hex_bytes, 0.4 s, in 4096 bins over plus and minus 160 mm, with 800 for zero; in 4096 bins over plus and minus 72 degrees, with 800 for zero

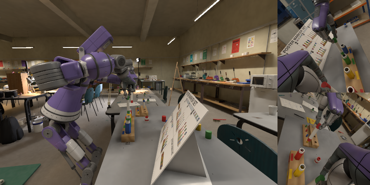R -66 132 733, 0 100 0, 52 0 85, 5, tips 15 31 124, 16 57 126, 7 44 64, -10 42 58. L -55 111 921, 0 100 0, -43 0 90, 4, tips 15 -33 124, 16 -59 126, 7 -45 65, -10 -42 57. Base. Camera 1181, 0 15 99, 100 1 0

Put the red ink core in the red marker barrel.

800800800800800800FFF80080080080080080080080080080080080092073490C7FB7F789AFFF800800800800800800800800800800800800800800800
